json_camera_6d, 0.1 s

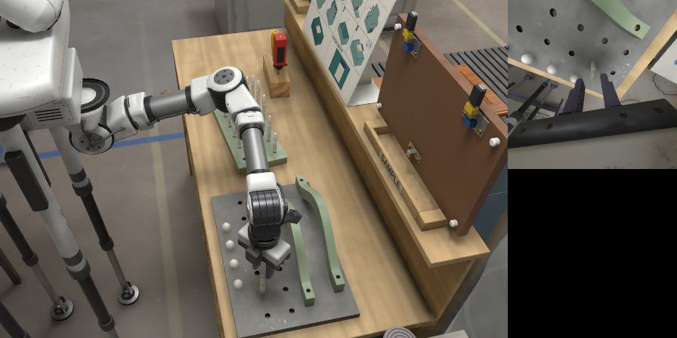R 22 231 1092, 0 69 73, 77 46 -44, 28. Camera 1079, 0 -69 -72
{"arm": {"position": [0.022, 0.231, 1.092], "rotation": [0.636, -0.560, 0.531, 0.772, 0.463, -0.436], "gripper": 0.028}}

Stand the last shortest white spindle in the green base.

{"arm": {"position": [0.021, 0.236, 1.094], "rotation": [0.636, -0.559, 0.532, 0.771, 0.460, -0.440], "gripper": 0.028}}
